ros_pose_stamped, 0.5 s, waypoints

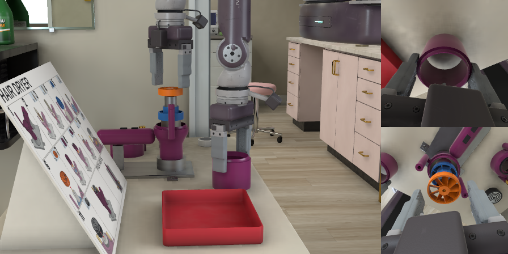R 462 -16 210, 1 0 -100, 71 -71 0, 72. L 343 136 61, 0 0 -100, -65 -76 0, 79. Base. Camera 499 1253 361, -6 -98 -20, -100 7 0
right_pose: {position: {x: 0.4624, y: -0.0155, z: 0.2102}, orientation: {x: 0.924, y: 0.382, z: 0.004, w: 0.000}}
right_gripper: {position: 0.0718}
left_pose: {position: {x: 0.3429, y: 0.1365, z: 0.0610}, orientation: {x: -0.939, y: 0.344, z: -0.002, w: 0.000}}
left_gripper: {position: 0.0787}
base: {forward: 0.0000, left: 0.0000, turn_left: 0.000}

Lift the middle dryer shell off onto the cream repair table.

right_pose: {position: {x: 0.4631, y: -0.0150, z: 0.1463}, orientation: {x: 0.924, y: 0.382, z: 0.004, w: 0.000}}
left_pose: {position: {x: 0.3431, y: 0.1373, z: 0.0505}, orientation: {x: -0.939, y: 0.344, z: -0.003, w: 0.000}}
left_gripper: {position: 0.0689}
base: {forward: -0.0001, left: 0.0001, turn_left: 0.000}
